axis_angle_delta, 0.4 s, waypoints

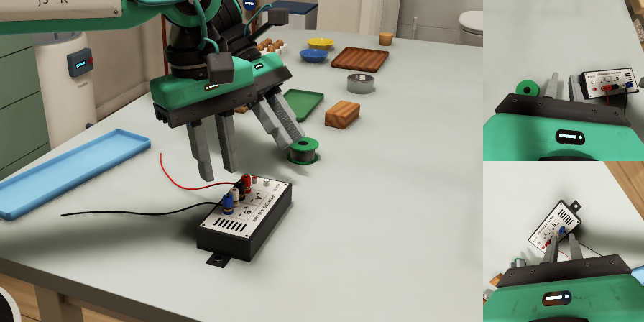R 833 -109 97, 15 1 -99, -69 -72 -11, 22. L 889 50 73, 65 -27 -71, -39 -92 0, 22. Camera 1031 -695 421, -25 85 -46, 96 28 0

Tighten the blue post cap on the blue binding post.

right position: 1.1 -0.4 -0.8; rotation: 0.21 0.01 -0.98 29.9
left position: 0.0 0.0 0.0
